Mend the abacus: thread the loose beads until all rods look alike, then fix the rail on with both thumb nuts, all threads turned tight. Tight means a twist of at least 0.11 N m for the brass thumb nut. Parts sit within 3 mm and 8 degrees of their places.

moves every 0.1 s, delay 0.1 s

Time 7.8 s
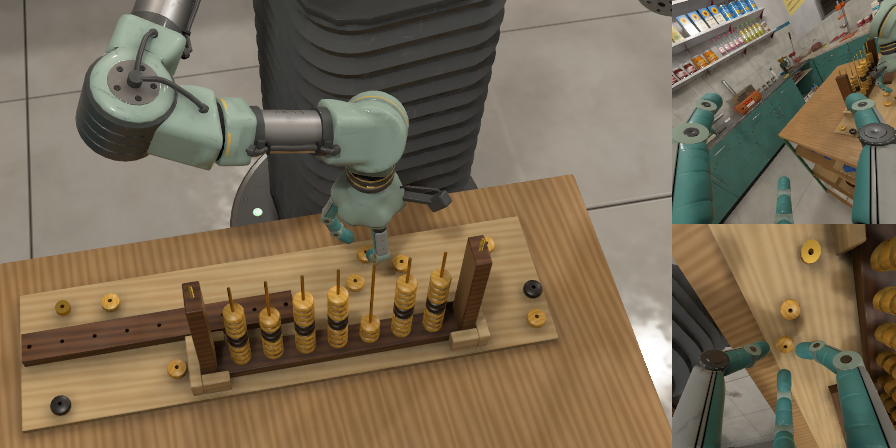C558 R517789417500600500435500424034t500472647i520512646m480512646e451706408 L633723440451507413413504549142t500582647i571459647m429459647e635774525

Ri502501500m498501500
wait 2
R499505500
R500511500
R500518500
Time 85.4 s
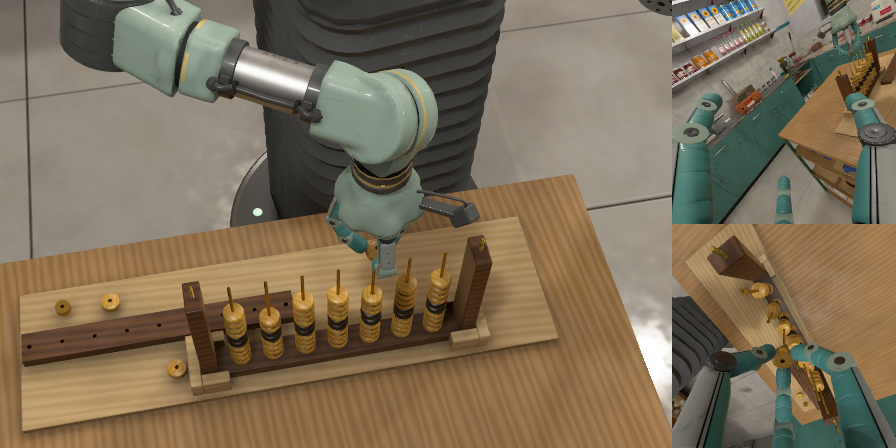C558 R518742385500600500424500435020t500481646i515509646m484508646e453677413 L633723440451507413413504549142t500582647i571459647m429459647e635774525

R498515500
R498515501
R499516501
R499518501i497495498m504497498
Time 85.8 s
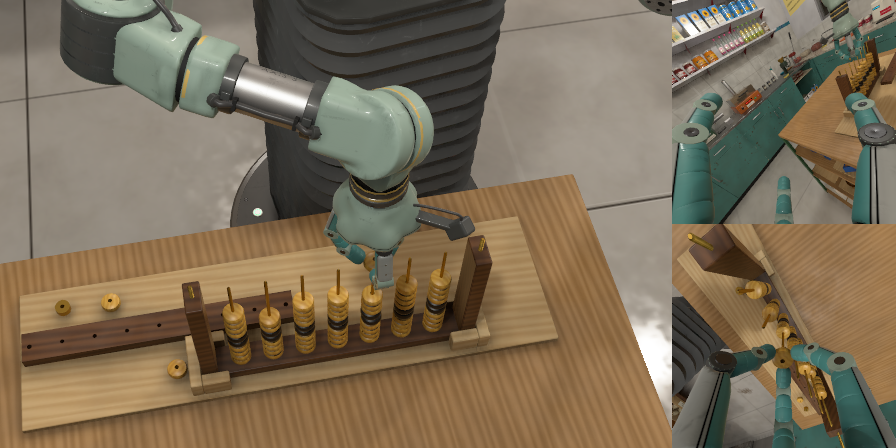C558 R517748385500600500424500435020t500481646i515509646m484508646e452680412 L633723440451507413413504549142t500582647i571459647m429459647e635774525

R499516501
R499512501
R499507501
hold
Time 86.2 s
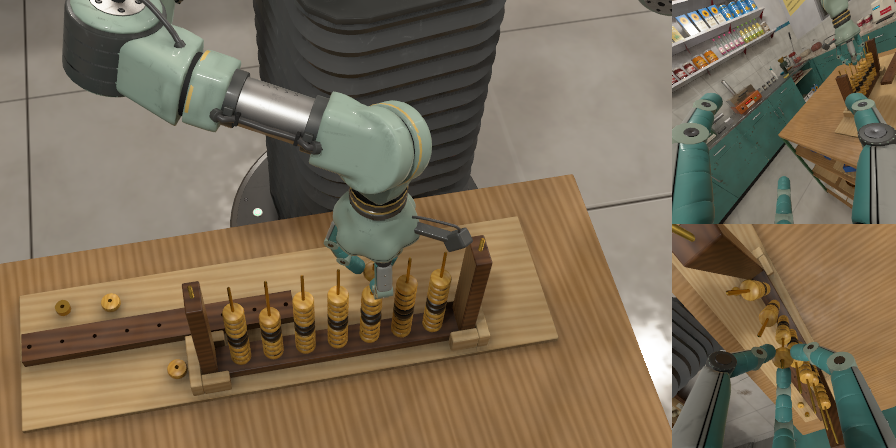C558 R517753384500600500424500435020t500480646i516508646m485509646e452683411 L633723440451507413413504549142t500582647i571459647m429459647e635774525

hold
R499500501
hold
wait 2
Rt500504498i497497499m502497499
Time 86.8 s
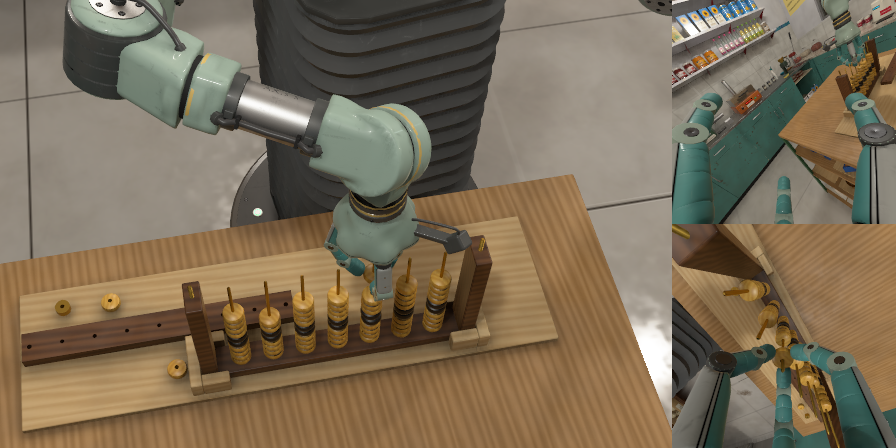C558 R517754385500600500424500435020t500480646i516508646m485509646e452684411 L633723440451507413413504549142t500582647i571459647m429459647e635774525

Rt500502500i499499500m501499500
Rt500499500i501500500m499500500
Rt500498500i502501500m498501500
Rt500498500
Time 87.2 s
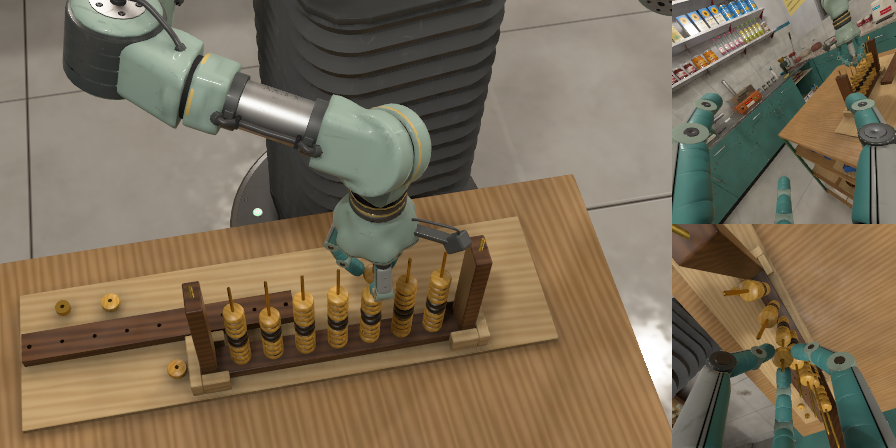C558 R517754385500600500424500435023t500479646i517509646m483509646e452684411 L633723440451507413413504549142t500582647i571459647m429459647e635774525

Rm498501500
Ri502502500m498501500
Rt500499500i502502500m498502500
hold
